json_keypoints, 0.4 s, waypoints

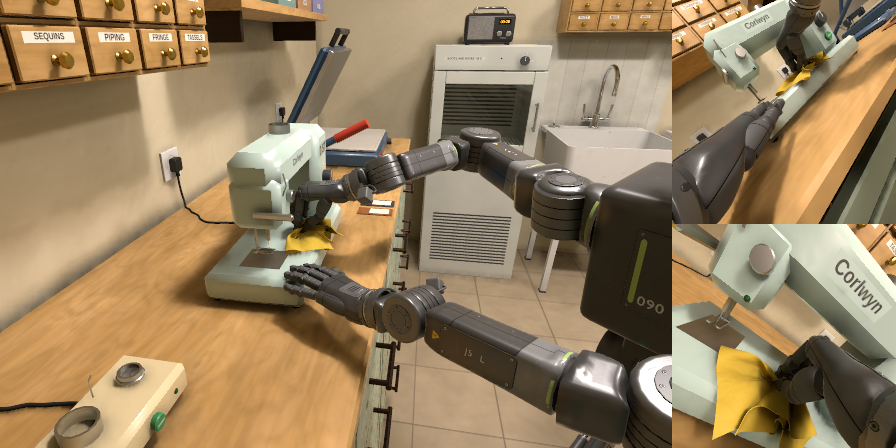R 357 -624 978, 33 -32 -89, 64 -62 46, 0, tips 14 39 124, 22 49 125, 4 48 126, -12 47 122, -28 49 109. L 423 -407 894, 11 -52 -84, -16 83 -54, 29, tips 55 -104 74, 27 -144 96, 4 -153 102, -18 -145 97, -40 -121 88. Camera 773 150 1358, -51 -77 -39, -83 55 -1
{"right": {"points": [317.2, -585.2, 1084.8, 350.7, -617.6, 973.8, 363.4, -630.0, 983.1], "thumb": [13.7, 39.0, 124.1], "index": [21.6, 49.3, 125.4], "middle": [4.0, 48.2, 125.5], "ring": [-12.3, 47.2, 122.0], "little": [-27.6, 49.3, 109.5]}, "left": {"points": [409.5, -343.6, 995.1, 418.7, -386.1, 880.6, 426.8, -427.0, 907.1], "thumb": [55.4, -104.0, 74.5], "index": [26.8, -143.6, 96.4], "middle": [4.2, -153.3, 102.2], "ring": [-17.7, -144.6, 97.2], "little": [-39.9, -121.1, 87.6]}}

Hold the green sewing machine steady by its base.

{"right": {"points": [336.1, -567.6, 1079.6, 368.9, -599.3, 968.2, 381.7, -611.7, 977.3], "thumb": [21.3, 79.8, 100.4], "index": [18.2, 25.2, 112.6], "middle": [5.2, 35.8, 118.6], "ring": [-12.3, 47.9, 122.0], "little": [-27.5, 49.2, 109.5]}, "left": {"points": [411.2, -346.8, 984.1, 420.0, -388.4, 870.6, 426.2, -418.1, 887.2], "thumb": [55.3, -104.1, 74.4], "index": [26.2, -131.0, 108.0], "middle": [5.2, -146.2, 110.2], "ring": [-17.7, -135.6, 106.2], "little": [-40.5, -123.3, 84.5]}}
